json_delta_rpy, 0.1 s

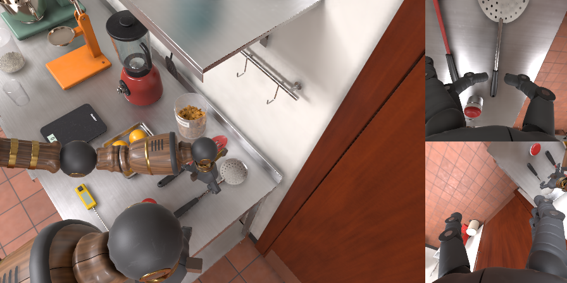R 666 39 563, 0 0 -100, 0 100 0, 126, tips 0 -75 145, 23 74 147, 0 74 147, -23 74 147. L 693 405 93, 2 1 -100, 72 -69 1, 26, tips 0 23 129, 23 -103 129, 0 -21 130, -23 -102 129. Camera 733 -36 1140, -3 50 -86, 99 10 3

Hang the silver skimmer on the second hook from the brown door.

{"left": {"position": {"x": -0.9, "y": -0.5, "z": -1.3}, "grip": 0.20}}
